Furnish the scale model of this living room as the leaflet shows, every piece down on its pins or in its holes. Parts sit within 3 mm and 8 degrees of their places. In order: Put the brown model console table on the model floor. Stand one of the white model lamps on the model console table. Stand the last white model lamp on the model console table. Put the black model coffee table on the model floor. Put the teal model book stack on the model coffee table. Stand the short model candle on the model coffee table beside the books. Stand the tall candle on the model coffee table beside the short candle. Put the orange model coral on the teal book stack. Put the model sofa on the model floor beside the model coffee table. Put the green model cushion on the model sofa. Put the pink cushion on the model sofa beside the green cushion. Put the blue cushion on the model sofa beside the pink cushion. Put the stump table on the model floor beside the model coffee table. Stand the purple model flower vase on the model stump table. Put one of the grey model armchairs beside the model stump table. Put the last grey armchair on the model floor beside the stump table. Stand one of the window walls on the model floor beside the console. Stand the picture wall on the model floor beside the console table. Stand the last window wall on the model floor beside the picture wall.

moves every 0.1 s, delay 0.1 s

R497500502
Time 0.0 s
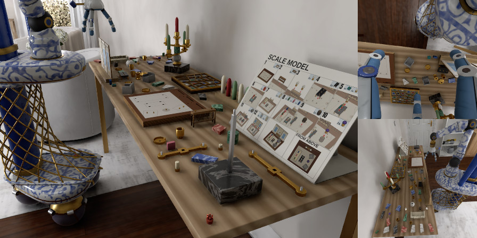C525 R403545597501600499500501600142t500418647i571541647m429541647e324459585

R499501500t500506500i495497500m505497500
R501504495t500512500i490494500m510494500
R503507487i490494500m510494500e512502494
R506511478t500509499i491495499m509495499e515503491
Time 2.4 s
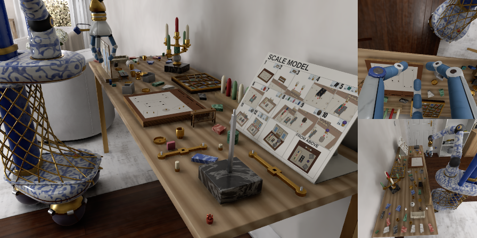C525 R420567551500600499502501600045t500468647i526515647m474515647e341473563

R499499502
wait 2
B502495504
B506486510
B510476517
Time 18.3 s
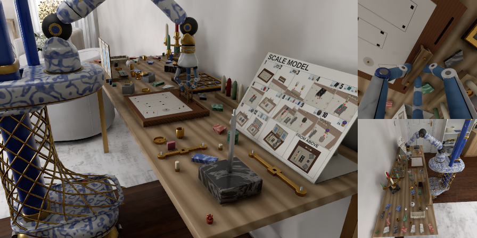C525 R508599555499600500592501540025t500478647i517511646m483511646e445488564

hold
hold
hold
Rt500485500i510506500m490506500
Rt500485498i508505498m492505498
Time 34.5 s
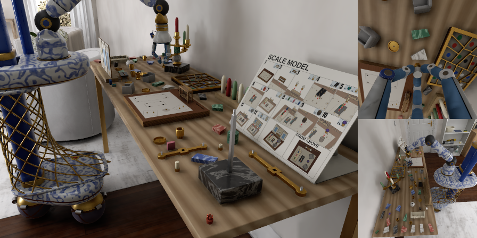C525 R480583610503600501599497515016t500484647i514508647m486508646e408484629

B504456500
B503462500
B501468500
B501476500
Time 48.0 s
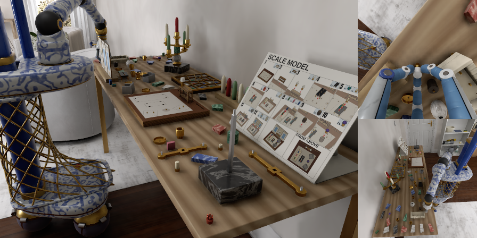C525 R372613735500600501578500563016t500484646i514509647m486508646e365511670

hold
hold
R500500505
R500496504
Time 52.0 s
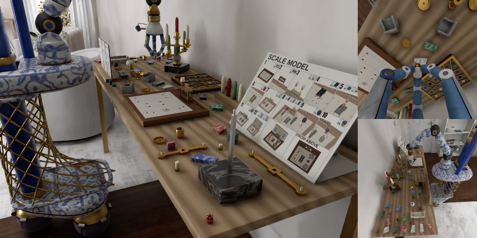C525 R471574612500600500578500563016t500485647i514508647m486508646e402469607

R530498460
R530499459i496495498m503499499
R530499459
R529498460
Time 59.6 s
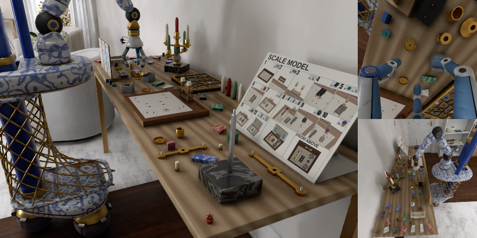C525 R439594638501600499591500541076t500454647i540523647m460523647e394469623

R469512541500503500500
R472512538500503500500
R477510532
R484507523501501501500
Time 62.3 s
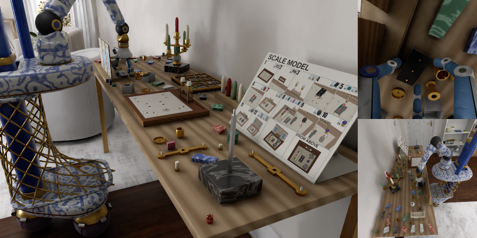C525 R421613664500600501595499532076t500454647i540523647m461523647e391481643

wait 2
Rt500504499i496497500m503498500
Rt500505499i495496500m504497500
Rt500506498i494495499m504496499
Rt500507498i494494499m504495499
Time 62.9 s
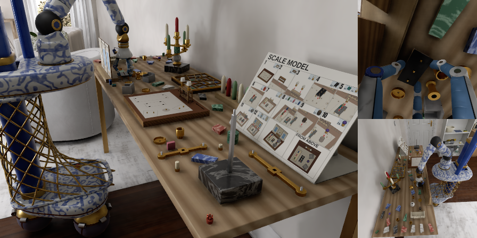C525 R421613664500600501595499532058t500463647i531519647m469519647e391481643

Rt500508497i495494498m504494498
Rt500509497
hold
hold
R501499502
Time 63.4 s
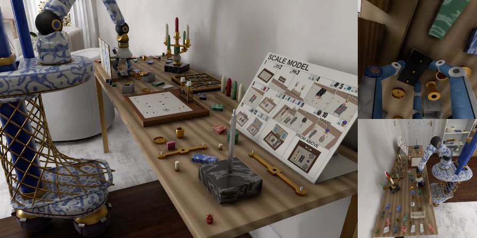C525 R421613664500600501595499532055t500463646i530518647m470518646e391481643

R501495502
R501488502
R501481501
R504476498500498500500
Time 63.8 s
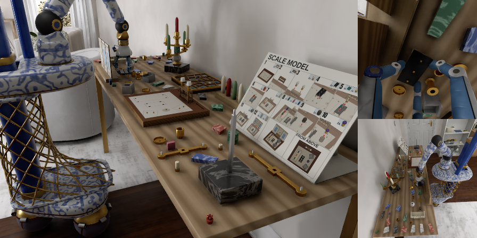C525 R421608664500600501595499532055t500463646i530518647m470518646e389479642

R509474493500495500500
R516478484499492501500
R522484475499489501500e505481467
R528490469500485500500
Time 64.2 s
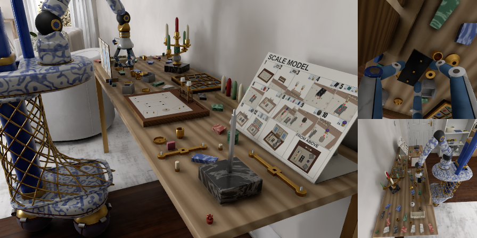C525 R426598658500600501591500541055t500463646i530518647m470518646e388472634

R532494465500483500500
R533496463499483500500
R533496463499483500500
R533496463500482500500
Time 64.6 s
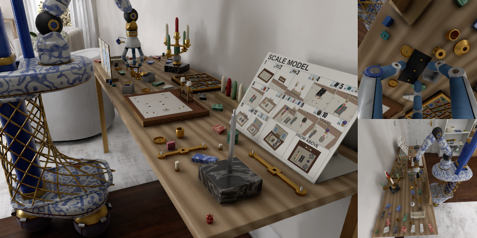C525 R439594641500600500578500563047t500468645i527515646m472515646e394470623

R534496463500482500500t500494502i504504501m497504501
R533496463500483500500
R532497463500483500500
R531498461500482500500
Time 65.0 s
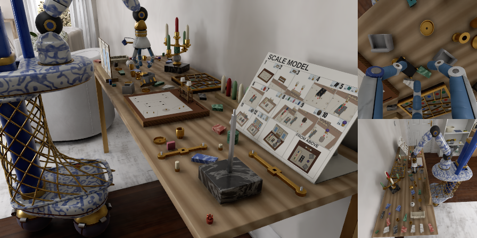C525 R453592623500600501558499582052t500466646i529517646m470517646e401470612

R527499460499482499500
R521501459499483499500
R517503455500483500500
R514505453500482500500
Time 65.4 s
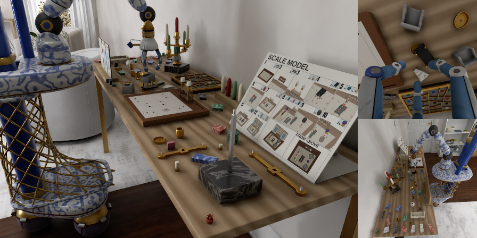C525 R463591604500600501533499594055t500464646i530518646m469518646e407471601

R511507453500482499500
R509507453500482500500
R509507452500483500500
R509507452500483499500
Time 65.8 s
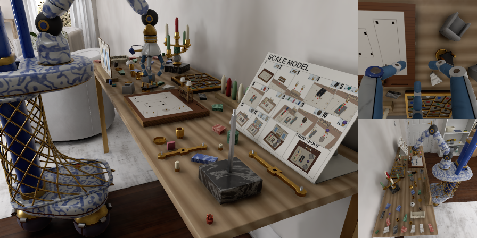C525 R467593581500600502506498600055t500464646i530518646m469518646e411473587

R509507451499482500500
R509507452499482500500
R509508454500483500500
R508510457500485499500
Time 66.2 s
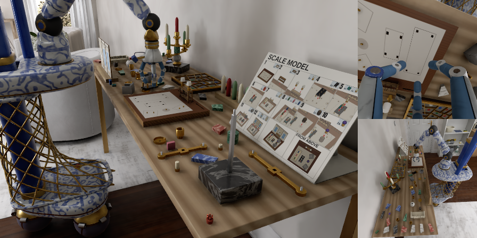C525 R471596559500600502479498598055t500464646i530518646m469518646e413477574

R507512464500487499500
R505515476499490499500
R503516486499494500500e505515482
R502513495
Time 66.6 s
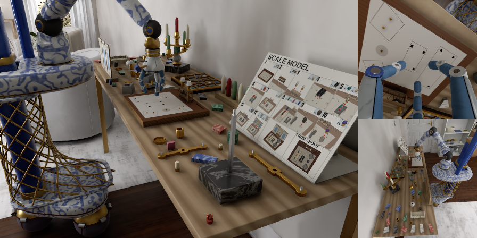C525 R473601544500600502462498592055t500464646i530518646m469518646e415483563

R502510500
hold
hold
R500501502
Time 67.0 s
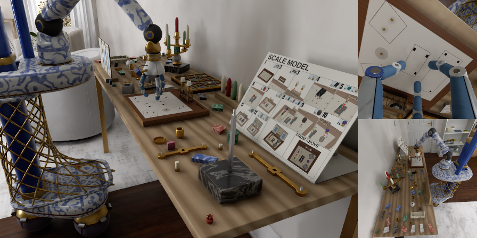C525 R473604543500600501461499592055t500464646i530518646m469518646e417486562

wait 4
R500501502
hold
hold
R500500503t500497500i503502500m497501500
R499498505t500496500i504502500m496502500
R498497513500500499500
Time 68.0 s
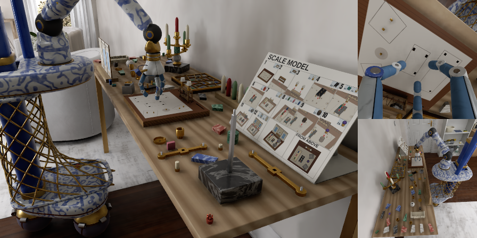C525 R473604543500600501461499592056t500464646i531518646m469518646e416485562

R496497522501501499500m498501500
R493497532501502499500
R490499540501502498500
R489500546501502498500
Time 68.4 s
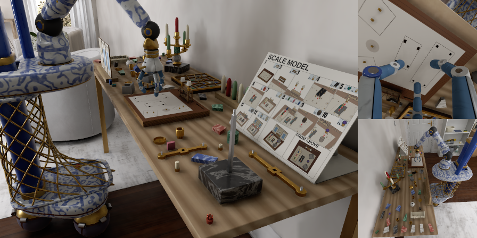C525 R471602552502600502462498593063t500461646i534519646m466520646e415482566

R489500548501502498500
R489501548501503498500
R489501548501503498500
R490501548501502498500
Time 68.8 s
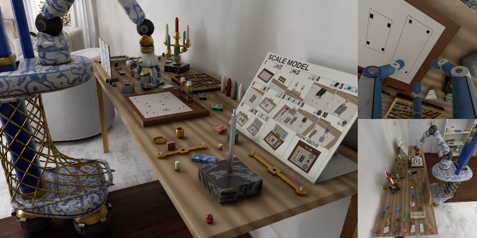C525 R466602573506600504466499594063t500460646i534520646m466520646e412476576

R489501549502502498500
R489501548502503498500
R489501547501503498500
R491502543501502499500
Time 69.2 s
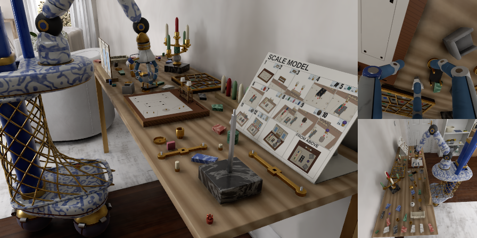C525 R462601593510599505470498595063t500460646i534520646m466520646e410473588

R492502536501501499500
R495503525501501499500
R497503516
hold
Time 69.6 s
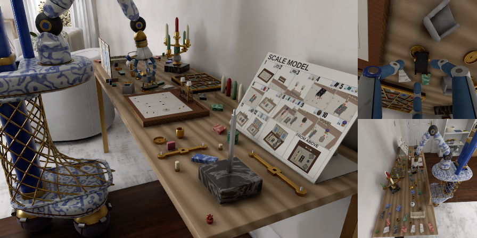C525 R459601609513599506472497596063t500460646i534520646m466520646e409472597

R500502503
hold
hold
hold
hold
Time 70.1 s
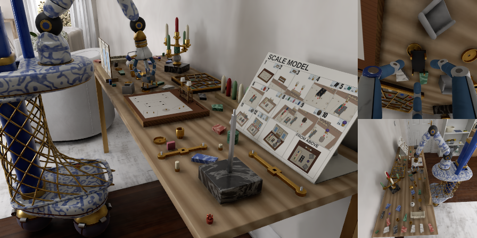C525 R458601610512599507472497596063t500460646i534520646m466520646e409472598

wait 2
R501502501
hold
R501502502
hold
R501504502
R501508503500500500500
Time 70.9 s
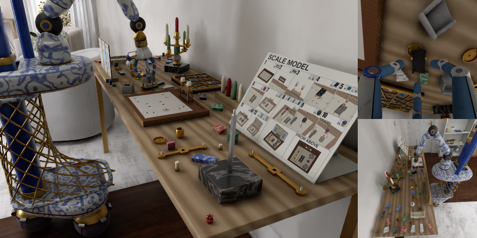C525 R458601610512599507472497596063t500460646i534520646m466520646e409472598

R501513504
R501517504
R501519503500499500500
R501517502
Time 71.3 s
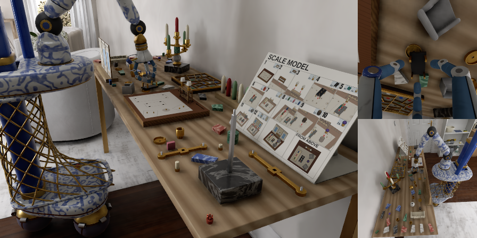C525 R458606611512599507472497596063t500460646i534520646m466520646e412475599

R500516502
R500516502
R501513502
R500510502
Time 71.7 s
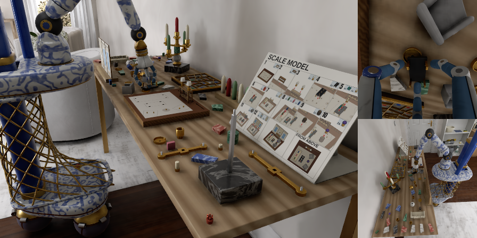C525 R458613611513599507471497596063t500460646i534520646m466520646e416479600

R500506502
hold
hold
Rt500502500i498499500m502499500
Rt500508500i496498500m507496500
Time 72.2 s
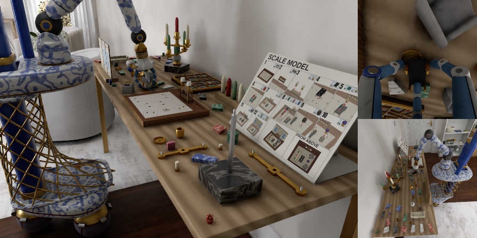C525 R458615611513599507471497596063t500460646i534520646m466520646e418481601

Rt500509500m504498500
Rt500504500i496498500m504498500
Rt500497500i496498500m504498500
Ri496498500
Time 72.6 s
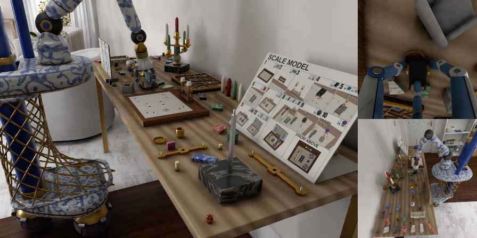C525 R458615611513599507471497596052t500468646i531518646m470517646e418481601

Rt500500501i499499500m500499500
Rt500506499i497498499m503498499
Rt500502500i499499500m501499500
Rt500501500m501500500
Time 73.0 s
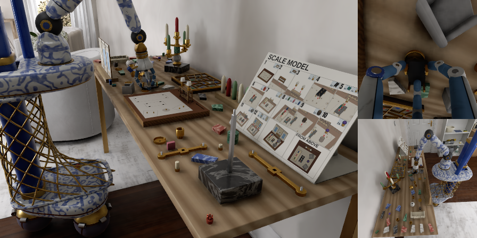C525 R458615611513599507471497596049t500466647i528516646m473515646e418481601

Rt500503499i495497499m504498499
Rt500505499i494496498
Rm505497499
Rt500505499
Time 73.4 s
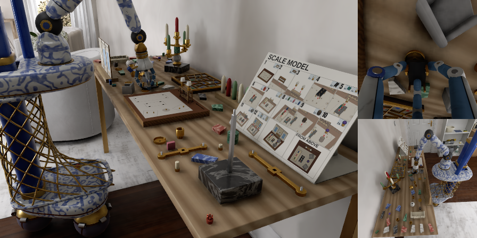C525 R458615611513599507471497596045t500467646i526516646m476514645e418481601

Ri496495499m502499500
hold
Ri496494498
hold
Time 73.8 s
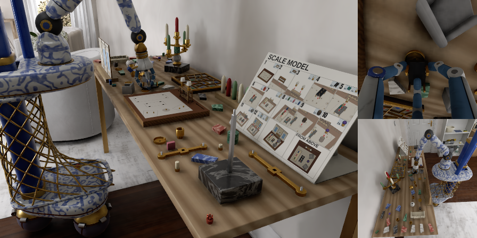C525 R458615611513599507471497596042t500468646i526517646m479512645e418481601

R501501502
R501499502
R502497503499500501500
R503494504
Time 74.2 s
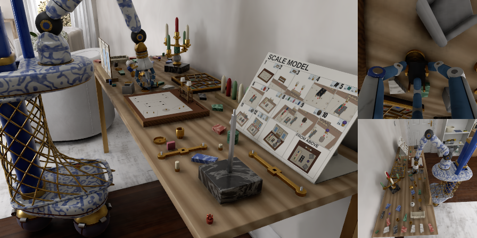C525 R459614611513599507471497596042t500468646i526516646m479512645e417480601

R504491505499500501500
R505490507498500502500e494491492
R506490508498500502500
R507490509498500502500
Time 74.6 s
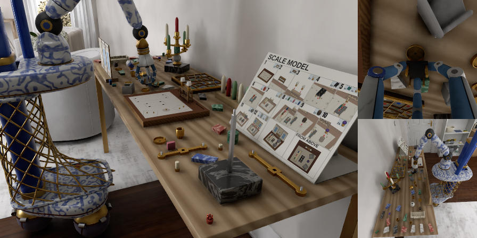C525 R460610613511599505471498596042t500468646i526516646m479512645e415478603

R508489509498500502500
R507489508498500502500
R506487507498500502500
R505485506498500502500
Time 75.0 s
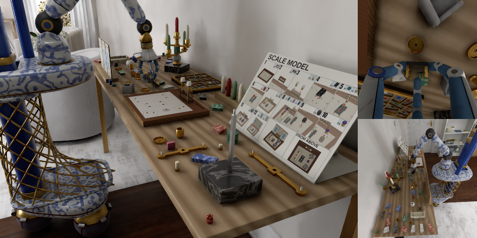C525 R463605616508600503471500596042t500468646i526516646m479512645e413477605

R504483505498500502500
R503483504498500502500
R502484504498500502500
R503486504498500501500
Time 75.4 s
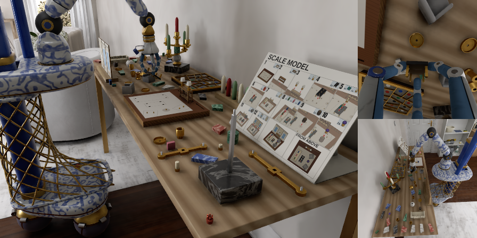C525 R464596617505600500471502596042t500468646i526516646m479512645e410474606

R502491503
R501496502499500501500i497494499
hold
R501501501
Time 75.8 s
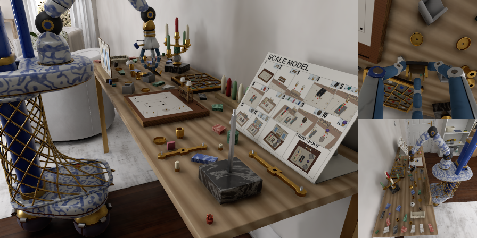C525 R464591618504600498471503596042t500468646i526516646m479512645e408473606

R501501501
hold
hold
R501502498499500502500
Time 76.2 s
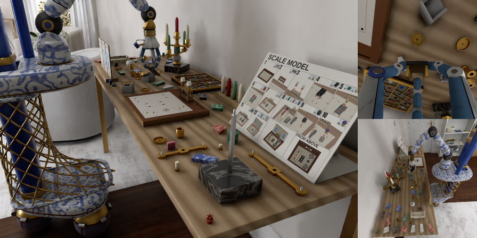C525 R464591618504600498471503596042t500468646i527516647m479512645e408473606

R501502494497501503500
R501503488494501506500
R501504482492500509500
R501505477490501510500
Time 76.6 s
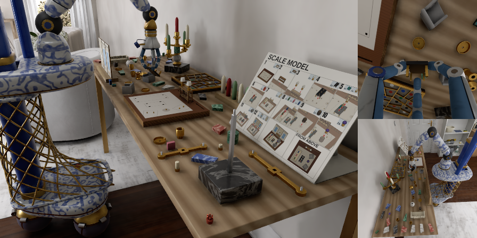C525 R464591614498600493472506596042t500468646i527516647m479512645e410474606

R501505474489501511500
R501505473488501512500
R501506472488501512500
R501506472488501512500
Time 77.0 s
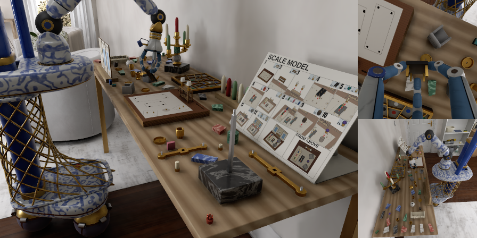C525 R463593601481596478471516594042t500468646i527516647m479512645e416481607

R501505472487501512500
R502506473487501512500
R501506472488500512500
R501506472488500512500
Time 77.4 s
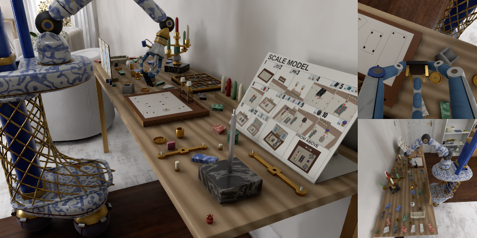C525 R463594588463585462468527591042t500468646i527516647m479512645e424491608

R501506472487501512500
R501506472487501512500
R501506472488501512500i495494498
R500506471488500512500
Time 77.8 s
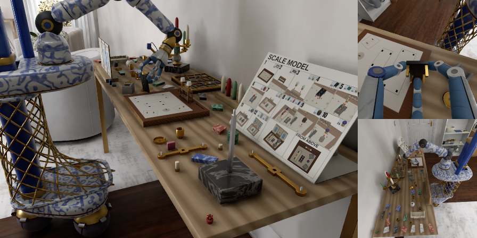C525 R462596574448568448463537585042t500468646i527516647m479512645e431504608

R500507472488500511500
R501506475488500510500
R501505479490500509500
R501504486493500506500
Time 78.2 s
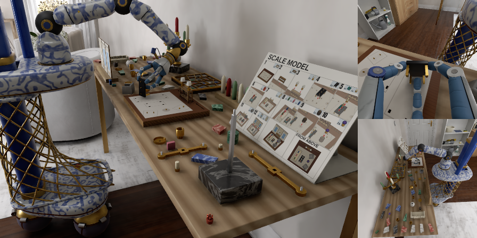C525 R461597561437548439457544579042t500468646i527516646m479512645e437519606

R501503492496500504500
R500502497
R501502500
hold
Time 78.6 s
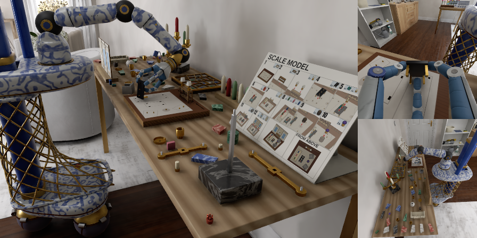C525 R461598556434539436454546576042t500468646i527516646m479512645e438525604

R501502501499500500500
hold
hold
R500502501
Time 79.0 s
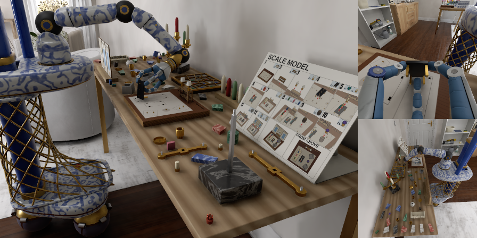C525 R461598556434539436454547576042t500468646i527516646m479512645e438526604

R500503500
R499504499
R497505498
R498505499
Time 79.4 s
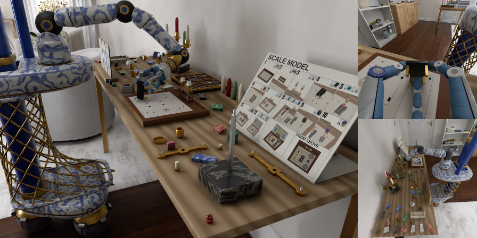C525 R460599555434539436454547576042t500468646i527516646m479512645e438526604

R500505500
R503505502
R505504505
R506503507
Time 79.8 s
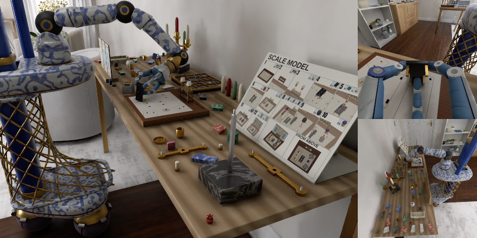C525 R460600555434539436454547576042t500468646i527516646m479512645e438527604

R507502508
R508502508
R508503508
R508503507501500499500
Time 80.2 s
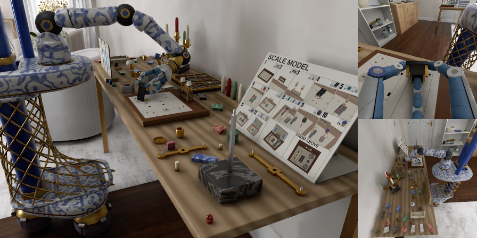C525 R462601557434539436454547576042t500468646i527516646m479512645e439530604

R507502507502500498500
R507502507502500498500
R507502507502500498500
R507502507503500497500
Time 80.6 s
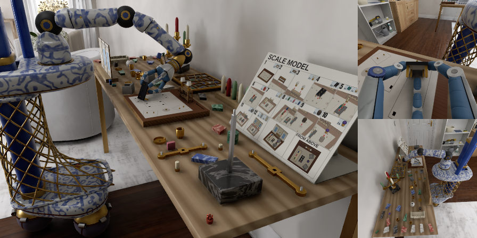C525 R465601560435542437455546577042t500468647i527516646m479512645e439532604

R506502506503500497500
R504502504
R503502503501500499500
hold
